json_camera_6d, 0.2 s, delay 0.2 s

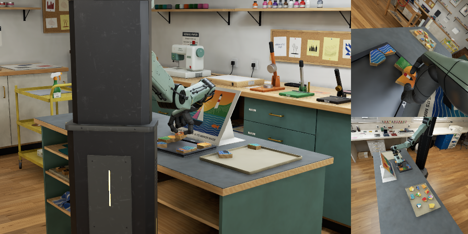R 27 81 2419, 0 98 20, -80 -12 58, 21, tips 22 28 129, 23 83 131, 8 54 75, -13 52 68. Base. Camera 599, 0 -98 -20
{"arm": {"position": [0.027, 0.081, 2.419], "rotation": [-0.595, 0.161, -0.787, -0.803, -0.119, 0.583], "gripper": 0.021, "thumb": [0.022, 0.028, 0.129], "index": [0.023, 0.083, 0.131], "middle": [0.008, 0.054, 0.075], "ring": [-0.013, 0.052, 0.068]}, "base": [0.000, 0.000, 0.000]}

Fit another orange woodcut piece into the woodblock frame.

{"arm": {"position": [0.027, 0.087, 2.420], "rotation": [-0.593, 0.083, -0.801, -0.804, -0.121, 0.583], "gripper": 0.006, "thumb": [0.023, 0.035, 0.127], "index": [0.024, 0.074, 0.128], "middle": [0.008, 0.054, 0.075], "ring": [-0.013, 0.052, 0.068]}, "base": [0.000, 0.000, 0.000]}
